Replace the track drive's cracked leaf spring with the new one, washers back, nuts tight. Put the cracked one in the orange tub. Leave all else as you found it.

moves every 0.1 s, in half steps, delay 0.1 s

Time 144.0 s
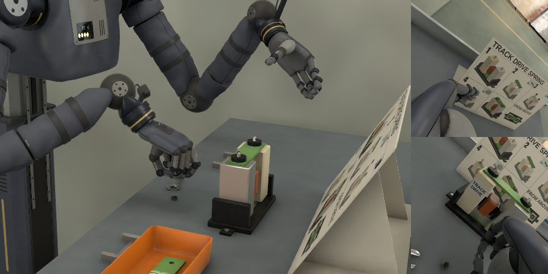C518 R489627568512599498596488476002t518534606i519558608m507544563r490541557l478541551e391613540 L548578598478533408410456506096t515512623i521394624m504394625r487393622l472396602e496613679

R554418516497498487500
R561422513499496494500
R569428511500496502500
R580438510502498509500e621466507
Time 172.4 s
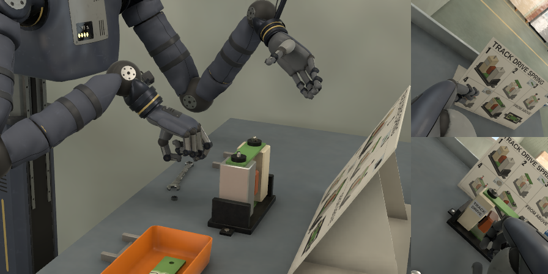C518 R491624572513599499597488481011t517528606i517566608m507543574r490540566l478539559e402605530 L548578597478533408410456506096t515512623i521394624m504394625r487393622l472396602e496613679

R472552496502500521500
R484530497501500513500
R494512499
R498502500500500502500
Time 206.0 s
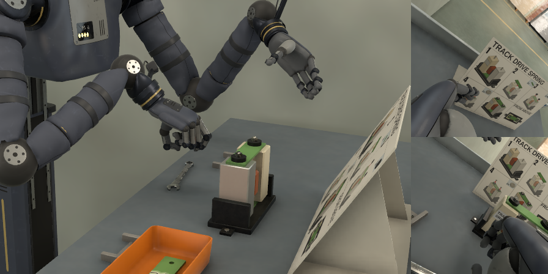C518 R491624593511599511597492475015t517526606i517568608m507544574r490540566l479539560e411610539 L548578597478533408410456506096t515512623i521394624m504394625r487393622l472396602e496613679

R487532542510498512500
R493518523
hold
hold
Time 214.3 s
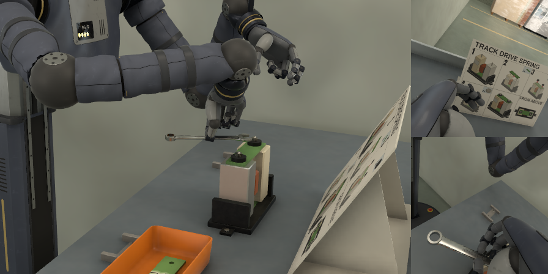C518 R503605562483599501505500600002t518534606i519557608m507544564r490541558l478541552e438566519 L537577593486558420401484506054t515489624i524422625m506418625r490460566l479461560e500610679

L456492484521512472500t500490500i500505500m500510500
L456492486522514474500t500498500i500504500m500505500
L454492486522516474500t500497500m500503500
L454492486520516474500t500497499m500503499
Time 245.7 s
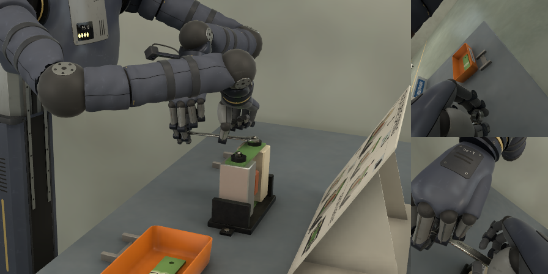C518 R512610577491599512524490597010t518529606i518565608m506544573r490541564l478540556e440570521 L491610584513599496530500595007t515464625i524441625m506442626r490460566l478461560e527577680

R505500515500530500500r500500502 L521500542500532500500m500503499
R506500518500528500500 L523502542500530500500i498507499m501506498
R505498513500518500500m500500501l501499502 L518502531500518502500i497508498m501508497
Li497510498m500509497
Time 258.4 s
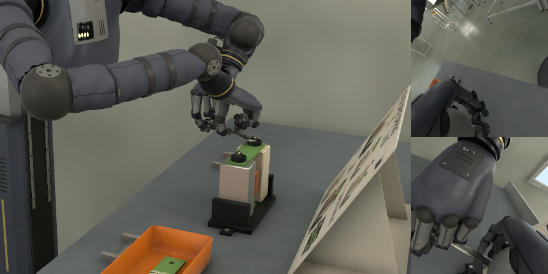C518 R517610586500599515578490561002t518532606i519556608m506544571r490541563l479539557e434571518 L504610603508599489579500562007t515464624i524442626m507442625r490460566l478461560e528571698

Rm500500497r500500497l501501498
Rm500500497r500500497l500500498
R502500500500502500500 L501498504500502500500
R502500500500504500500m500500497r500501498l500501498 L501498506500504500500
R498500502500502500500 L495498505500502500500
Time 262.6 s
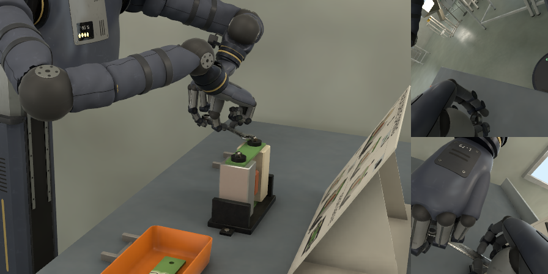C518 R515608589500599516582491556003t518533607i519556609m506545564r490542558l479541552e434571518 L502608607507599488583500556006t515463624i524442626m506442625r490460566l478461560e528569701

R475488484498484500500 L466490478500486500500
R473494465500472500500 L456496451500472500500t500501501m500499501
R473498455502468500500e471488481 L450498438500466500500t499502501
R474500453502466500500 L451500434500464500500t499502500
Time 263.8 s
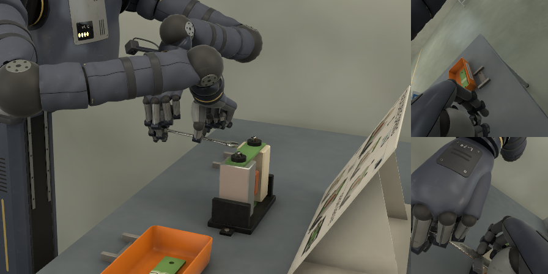C518 R500606564491599513530491595003t518533606i519556609m506545564r490542558l479541552e425568512 L478606570513599496530500595008t515465624i524442626m506442625r490460566l478461560e525574662

R489498450500466502500 L482498422498466500500
R490498451500464500500 L486498423500464498500
R492498451500464500500 L489500422500464498500e462482422
R492500453498468502500 L492500426498468500500e470462430
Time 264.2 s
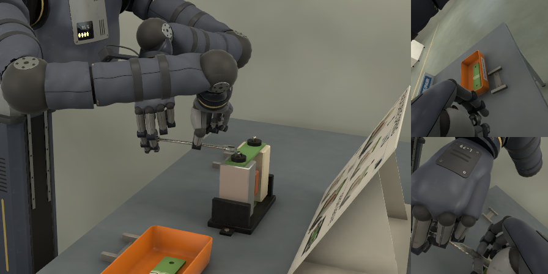C518 R497606553488599510504490599003t518533606i519556609m506545564r490542558l479541552e428567513 L475605554514599500504500600008t515465624i524442626m506442625r490460566l478461560e517575644

R498502465498480502500 L499502449498480500500e484462453
R501502478 L502502474e495474478
R502502490 L502502490
hold
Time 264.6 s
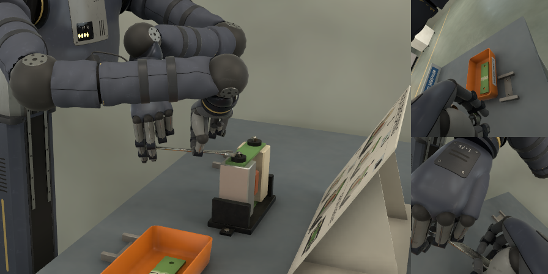C518 R497606546487599508492491599003t518533606i519556609m506545564r490542558l479541552e431565514 L474606544514599501492500600008t515465624i524442626m506442625r490460566l478461560e513568633

hold
hold
R503506503 L503504503e505494503
R507512504500500498500e504500501 L507510504e509486506
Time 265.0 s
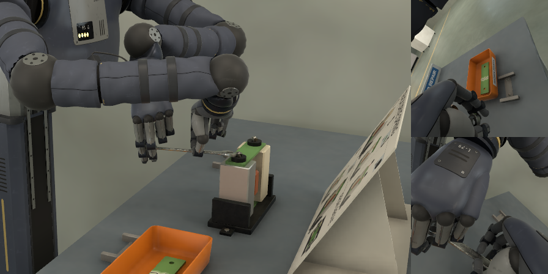C518 R497606546487599508492491599003t518533606i519556609m506545564r490542558l479541552e431565514 L474606544514599501492500600008t515465624i524442626m506442625r490460566l478461560e513568633

R507510504 L509508504e509484504
R507504504 L507504504e507486504
R505506503 L503506503
R505510503 L503508503
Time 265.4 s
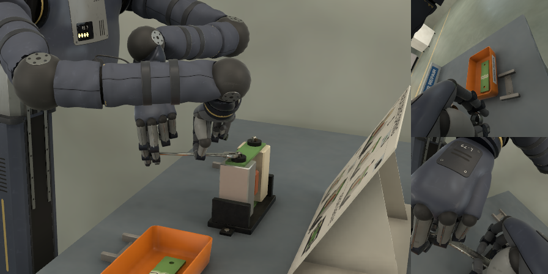C518 R498608547487599508492491599003t519533606i519556609m506545564r490542558l479541552e432565515 L476608544514599501492500600008t515465624i524442626m506442626r490460566l478461560e515565634

R505508503 L503506503
R505506503 L503502503
R506504501 L504500499t500499500m500501499
R509504498t497502498i500495497 L507500497m500502499
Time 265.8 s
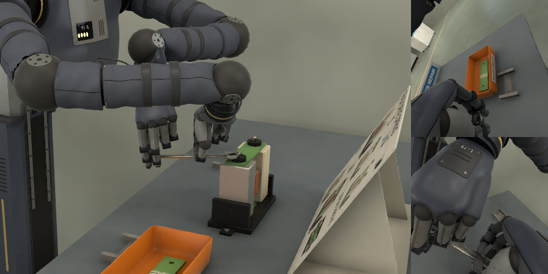C518 R498609547488599508492491599003t519532607i519556608m506545564r490542558l479541552e433566515 L476609545514599501492500600009t515465624i524442626m506441626r490460566l478461560e515566635

R506504501 L504498501
L501498504
R502502502 L502498502m500503498
R504502499 L504498499
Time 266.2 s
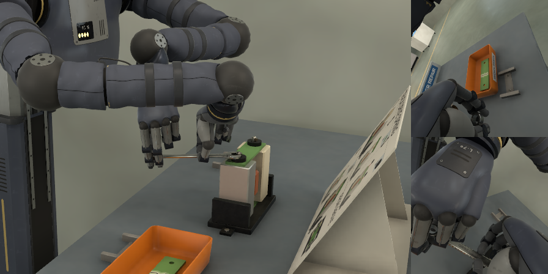C518 R499609547487599508492491599003t518533606i518557608m506545564r490542558l479541552e434566516 L477609545514599501492500600009t515465624i524442626m506441626r490460566l478461560e515566635

R506504499
R504504501 L504500501
L502500502
R502504500 Lm500503499
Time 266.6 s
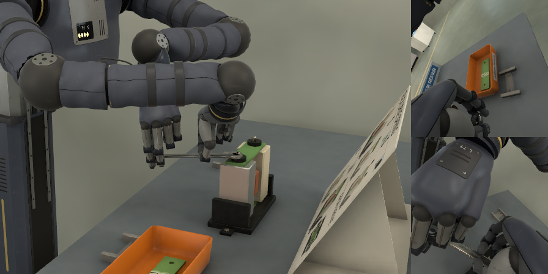C518 R500609547487599508492491599003t518533606i518557608m506545564r490542558l479541552e434566516 L478609545514599501492500600008t515465624i524442626m506442625r490460566l478461560e516566636

hold
hold
R502502498500498500500 L503498497500498500500
R504502499500496500500 L505498495500496500500t501499500
R508502502500502500500 L505498503500502500500
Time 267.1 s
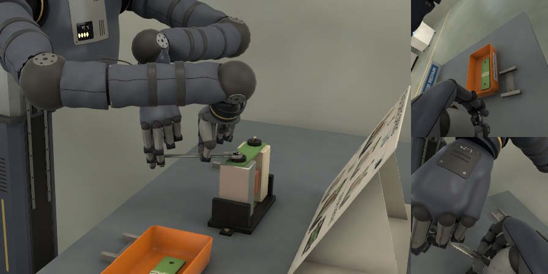C518 R500609547487599508491491599003t518533606i518557608m506545564r490542558l479541552e435566516 L478609545514599501491500600008t515465624i524442626m506442625r490460566l478461560e515566636

R507502506500508500500 L505498513500508500500t501498500
R507502506 L506498511
R506504501 L505500503500500500500
R508504500500498500500 L509500498
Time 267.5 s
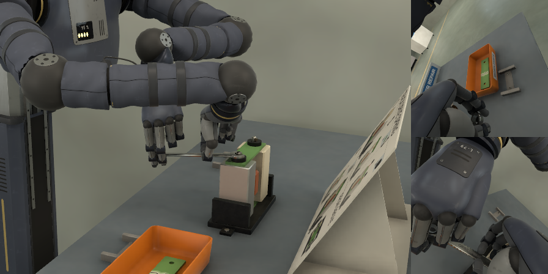C518 R501609548488599509494490599003t518533606i518557608m506545564r490542558l479541552e435566517 L479609546514599501494500600008t516465625i524442626m506442625r490460566l478461560e517566637

R510504500 L509500498500496500500t499498499
R508502502500498502500
R508502502 L504500501
hold
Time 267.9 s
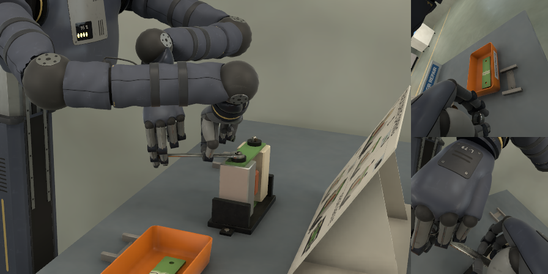C518 R502609548487599509492490599003t518533606i518557608m506545564r490542558l479541552e436566517 L480609546514599501492500600007t516464624i524442626m506443625r490460566l478461560e517566637

hold
R502500500 Li500501499
hold
Lt499499499m500501500
hold
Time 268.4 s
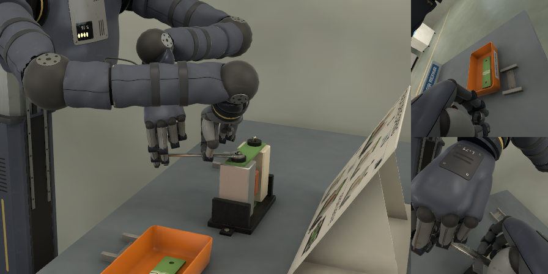C518 R502609548487599509492490599003t518533606i518557608m506545564r490542558l479541552e436566517 L480609546514599501492500600006t515464624i524442625m506444624r490460566l478461560e517566637

R502500500 Lm500499501
Lt499499500m500498501
hold
Lm500499500
Li499502500
hold
Lt500499500
R500500500
Ri501495498
Rt499501499i500498499
Rt500499500i500501500
Rt500498500i500502500
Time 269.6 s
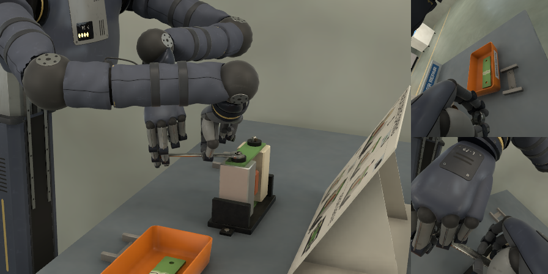C518 R501609548487599509492490599003t518533606i518557608m506545564r490542558l479541552e436566517 L480609546514599501492500600007t514464624i523442626m506442625r490460566l478461560e517566637

Rt500496502i499504500
Rt500495501i499505500 Lt501499500
Rt500498500i499506500m500499505r500500503l500498502
Rt500501499m500500506r500500504l501497503 Lt501498500
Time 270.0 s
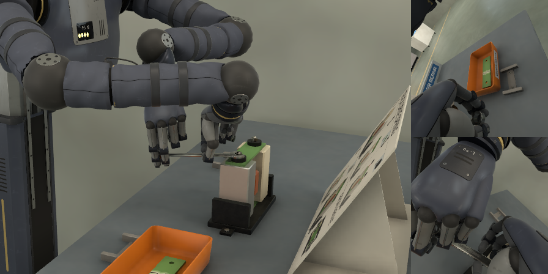C518 R501609548487599509492490599009t518528608i518561608m506545564r490542558l479541552e436566517 L480609546514599501492500600007t515464624i523442626m506442625r490460566l478461560e517566637

R500500502500502500500m500500506r500499503l500499505 L500500502500502500500i500502500
R500502508500512500500i500500499m500500505r500500502l500500504 L498500516500514500500
R501504515500522500500m500499504r500500502 L498500534500526500500i500502499
R500502516500528500500m500500502r500500502l500500502 L501500543500532500500
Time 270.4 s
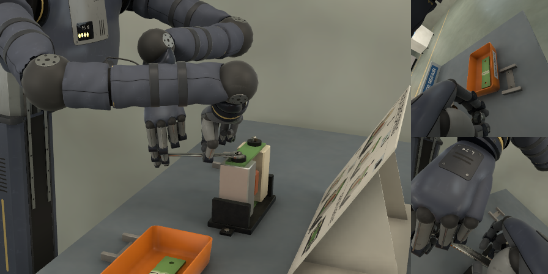C518 R502609548487599509496490599010t518529607i517565608m506544572r490541562l478539557e435566517 L480609547514599500496500600007t515464625i524442626m506442625r490460566l478461560e518566639

R502500517500530500500m500500501r500500502 L502500546500532500500i500502499
R502500517500532498500r500500502l501500501 L507498544500532500500
R502500517500530498500l501500501 L509498543500534500500t500500499
R503500515500530500500r500499501 L513500542502534500500t500501500
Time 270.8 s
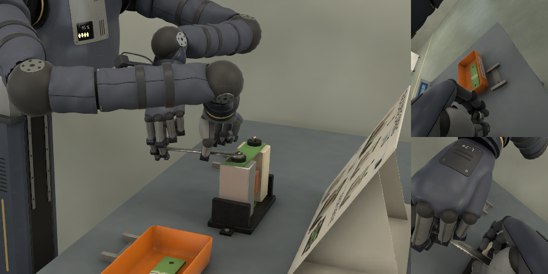C518 R502610552490599511518491598009t518529607i518565608m506544574r490542564l478539559e429568514 L481609556514599497520500598006t515463625i524443625m506442625r490460566l478461560e523565649

R505500515500530500500r500499501 L515500542502532502500
R507500516502530500500 L520500541500532502500
R507498516500530500500e475498490 L521500542500534500500
R507498516500530500500e478492489 L524500540502534500500
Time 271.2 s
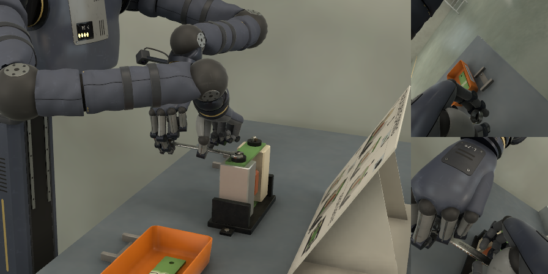C518 R503610555492599514539490591009t518530607i518565608m506543574r490541566l479539559e423569512 L484609565512599494544500590007t515464624i524443625m506442625r490460566l478461560e528564659

R507500514500530498500 L527498537502532500500
R509500514500530498500 L529498535500532500500
R509500514500532500500 L531500534500532500500e507492532
R511500515500532500500 L534502532502532500500m500502499
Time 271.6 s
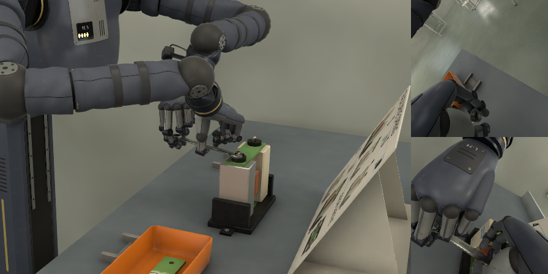C518 R505610559496599515559490580009t518530607i518565608m506543574r490541566l479539559e419569510 L488609573511599491565500576008t515464625i524442625m506441626r490460566l478461560e530562668

R511500513500532500500 L536500531502534500500i499502499
R512500511500532500500 L539500529500534500500
R514500511500532500500 L539500525500532500500
R516500512500532500500 L542500524502532500500m500503499
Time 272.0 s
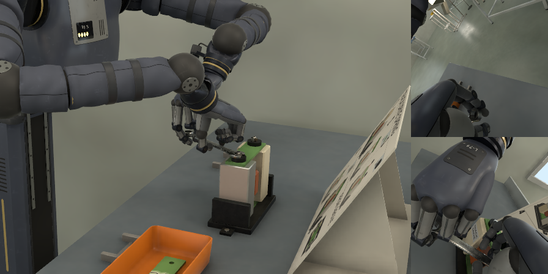C518 R507610561499599516577491564009t518530607i518565608m506543574r490541566l479539559e417568509 L495609580508599488582500558008t515464625i524442625m506441626r490460566l478461560e531562673

R516500512500532500500 L544500522502534500500i499502500
R516500510500532500500 L545500518500534500500
R517500508500532500500 L546500516500532500500m500504499
R517500508500532500500 L546500512502532500500i499504499
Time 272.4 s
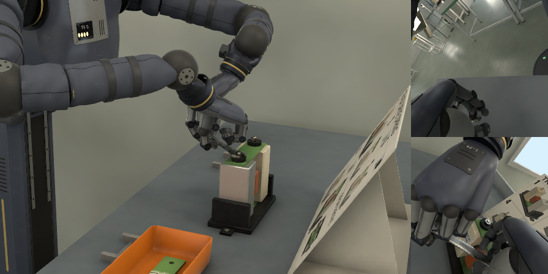C518 R511610563503599515590491544009t518530607i518565608m506543574r490541566l479539559e417568509 L503609584505599486593500536009t515464625i524441626m507441626r490460566l478461560e531563674

R517500506500532500500 L547500510502532500500m499505498
R512502503500522500500 L534498505500520500500i499505499
hold
hold
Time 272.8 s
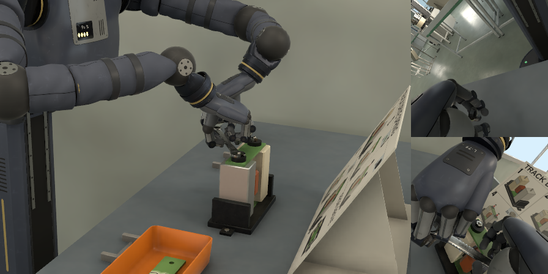C518 R514610564506599515597490524009t518530607i518565608m506543574r490541566l479539559e419569510 L511609586502599486599500515009t515464625i524441626m506441626r490460566l478461560e531563671

Li499505498m500505498
R502500500 Li499506498
R500500500500498500500 L500500498502496500500m500505497
R500500500500494500500 L495500497502490500500m500505497e503492507
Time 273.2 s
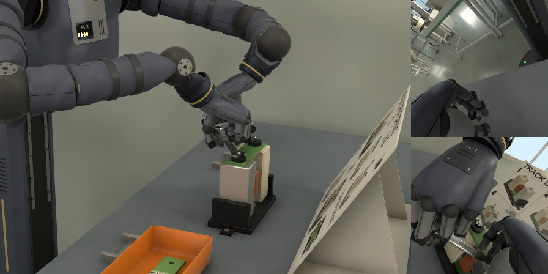C518 R514610565506599515597490523009t518530607i518565608m506543574r490541566l479539559e419569510 L511609586502599486599500515007t515464625i524442626m506441626r490460566l478461560e531563671

R498500500500494500500 L489500495500486500500m500505498
R496500499500494500500 L487498495500486500500
L485498495500488500500i500502499m500502499
L487498495500488500500i500500499
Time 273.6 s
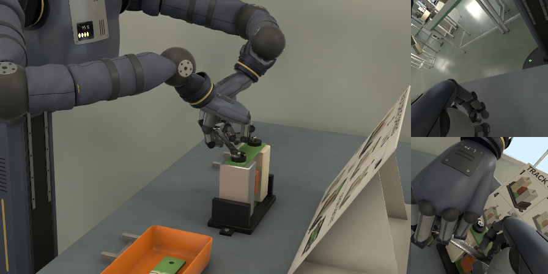C518 R513610565506599515596490528009t518530607i518565608m506543574r490541566l479539559e418569510 L508609586503599486597500524003t515464625i523446624m506446624r490460566l478461560e531562672

L491500496i500499500m500499501
L496500499i500498501m500497502
Li500498501m500497502
R500500500 Li501498501
Lm500499500
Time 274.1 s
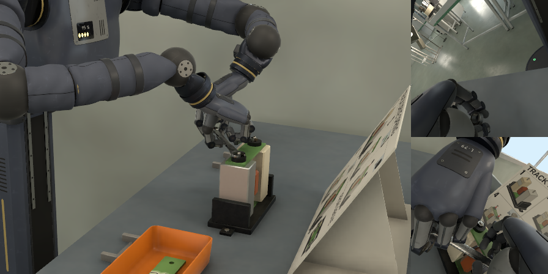C518 R513610564506599515596490528009t518530607i518565608m506543574r490541566l479539559e418569510 L507609585504599486596500528005t515464625i523444625m506444625r490460566l478461560e531562673

L500502500m500499500
L500506500
hold
hold
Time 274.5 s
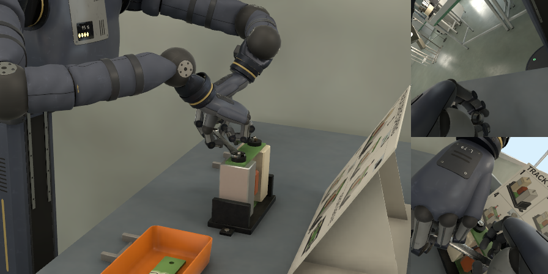C518 R513610564506599515596490528009t518529607i518565608m506543574r490541566l479539559e418569510 L507610585504599486596500528007t515464625i524443625m506442625r490460566l478461560e531563673

hold
Rt500505500i501495500
hold
Rt500502500i501495500
Rt500498499i500495500
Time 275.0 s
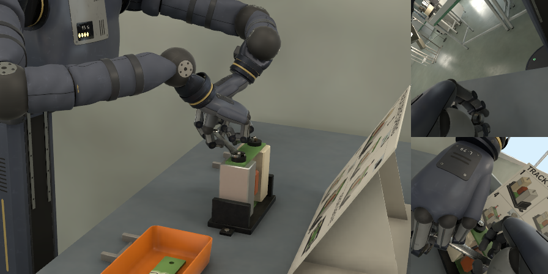C518 R513610564506599515596490528005t518532607i518561608m506543574r490541566l479539559e418569510 L507610585504599486596500528007t515465625i524443625m506442625r490460566l478461560e531563673

Ri500495500
Ri500495500 Lt499499499
Ri500497500
Rt500502500i500499499
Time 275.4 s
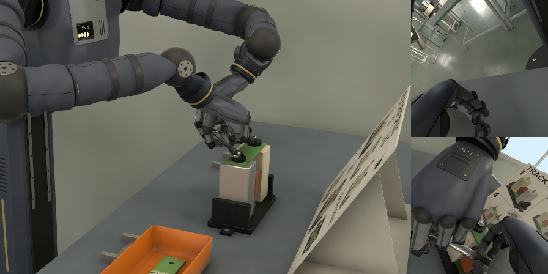C518 R514610564506599515596490528004t518530606i519555608m506544574r490541566l479539559e418569510 L507610585504599486596500528007t515464624i524442626m506442625r490460566l478461560e531563673

Rt500504499i500497498m500500497r500500497l500500497 Li499500500
Rl501500497
Rt500504499i501496498m500500497r500500497 L500500500500498500500t501500501
Rm500500497r500500497l501501498
Rm500500497l500500498
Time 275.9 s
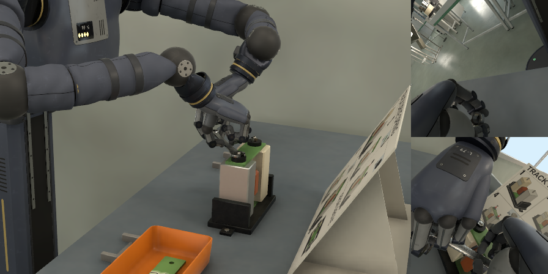C518 R513609564506599515596490528002t518532606i518556608m506544571r490541563l479539557e418569510 L507610585504599486596500528008t515465624i523442626m506442625r490460566l478461560e531563673

Rt500502498m500500497r500500497l500500498
Rm500500497l500500498 Lt500498499i500501499
L502498500500502500500
R502500498500502500500m500501498r500501498l500501499 L503498503500504500500t500497499
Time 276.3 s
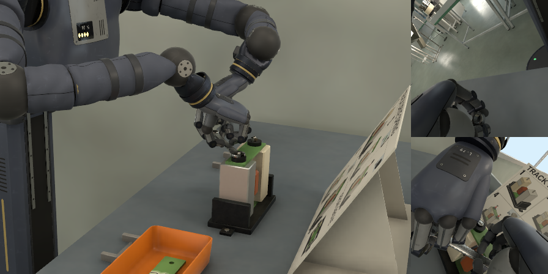C518 R513609564506599515596490528002t518533607i519556609m506544566r490540559l479540554e418569510 L507610585504599486596500528008t515465625i523442625m506442625r490460566l478461560e531563673

L501498504
R498500502 L494498507500498500500
R495500505498498500500 L490500508
R493500511e500494498 L490500510
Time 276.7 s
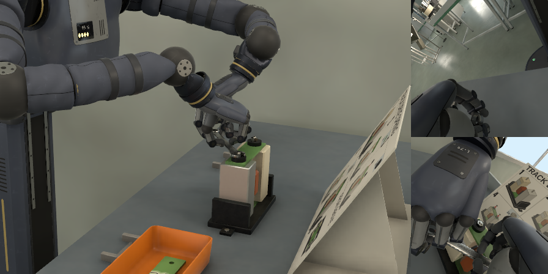C518 R513609565506599515596490527003t518533606i519557609m506545565r490541558l478541553e418569510 L506610586504599486596500528007t515464624i523443625m506442625r490460566l478461560e531563674

R494500509 L493500511i500500501
R497500505 L497498505
hold
hold
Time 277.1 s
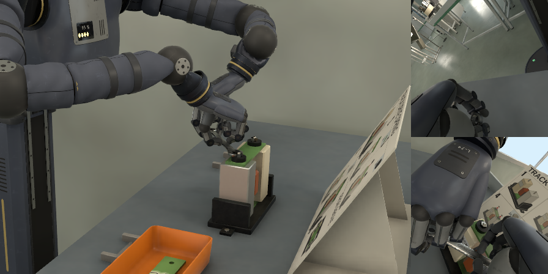C518 R512609566506599514596490528003t518533606i519557609m506545565r490541558l478541553e418568510 L505610588504599486596500528007t515464624i523442626m506442626r490460566l478461560e531563676

R496494507 L494492507
R491488514500498500500 L489488514500496500500m500501499
R484490509500484500500 L474490505500484500500
R480494498500472500500 L457496489500472500500
